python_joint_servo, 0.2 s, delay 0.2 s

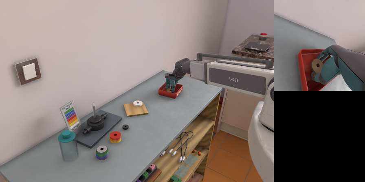R joints 46 76 91 -11 -41 18, 504 -486 879, -1 0 -100, 53 -85 0, 47, tips 16 17 122, 24 78 123, 6 78 123, -8 29 65, -17 31 57. Torso joints 713. Base. Camera 328 713 1535, 27 -83 -48, -95 -31 -1
arm.servo_j([0.804, 1.334, 0.091, -0.200, -0.714, 0.317])
arm.gripper.move(0.047)
arm.move_thumb(0.016, 0.017, 0.122)
arm.move_index(0.024, 0.078, 0.123)
arm.move_middle(0.006, 0.078, 0.123)
arm.move_ring(-0.008, 0.029, 0.065)
arm.move_little(-0.017, 0.031, 0.057)
torso.move(0.713)
base.move(0.000, 0.000, 0.000)

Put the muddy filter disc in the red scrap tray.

arm.servo_j([0.803, 1.362, 0.088, -0.194, -0.740, 0.309])
arm.gripper.move(0.052)
arm.move_thumb(0.016, 0.014, 0.122)
arm.move_index(0.024, 0.079, 0.123)
arm.move_middle(0.006, 0.081, 0.123)
arm.move_ring(-0.008, 0.029, 0.066)
